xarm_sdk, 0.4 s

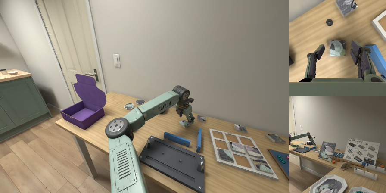R 863 52 53, 37 -21 -91, -51 -86 0, 76. Base. Camera 237 42 527, 78 41 -47, 46 -89 0
arm.set_servo_cartesian([863.0, 52.1, 53.2, -179.7, -25.0, -30.6])
arm.set_gripper_position(540)
base.move(0.0, 0.0, 0.0)

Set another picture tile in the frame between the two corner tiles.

arm.set_servo_cartesian([863.9, 52.5, 35.3, -179.4, -24.5, -29.9])
base.move(0.0, -0.2, 0.0)
